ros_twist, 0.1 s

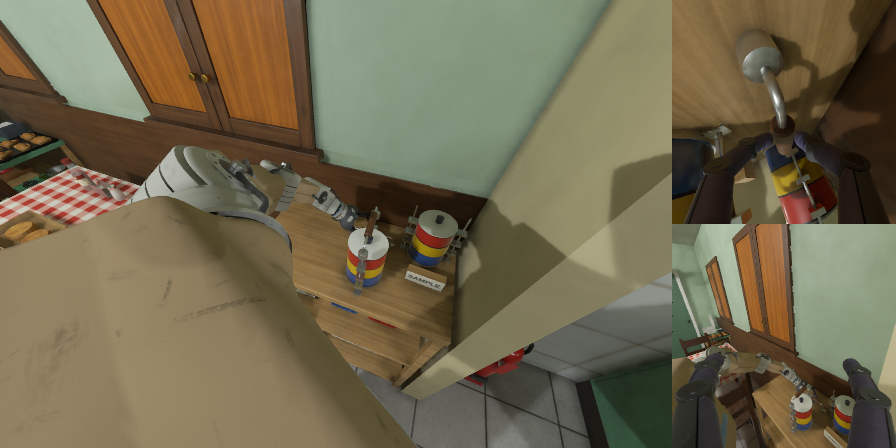R 277 20 1482, 5 99 -10, 99 -6 -12, 126, tips 0 -74 146, 0 74 147. L 458 503 829, 64 -41 -66, 73 58 35, 23, tips 0 20 146, 0 -19 147. Base. Head 60 47. Camera 56 71 1487, 34 59 -73, 87 -50 0

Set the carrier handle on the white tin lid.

right_twist: {linear: {x: 0.000, y: 0.000, z: 0.000}, angular: {x: 0.00, y: 0.00, z: 0.00}}
right_gripper: {position: 0.126}
right_thumb: {thumb_x: 0.000, thumb_y: 0.000, thumb_z: 0.000}
right_index: {index_x: 0.000, index_y: 0.000, index_z: 0.000}
left_twist: {linear: {x: 0.000, y: 0.000, z: 0.000}, angular: {x: 0.00, y: 0.00, z: 0.00}}
left_gripper: {position: 0.002}
left_thumb: {thumb_x: 0.000, thumb_y: 0.014, thumb_z: -0.010}
left_index: {index_x: 0.000, index_y: -0.005, index_z: -0.019}
cmd_vel: {linear: {x: 0.000, y: 0.000}, angular: {z: 0.00}}
head: {pan: 0.00, tilt: 0.00}
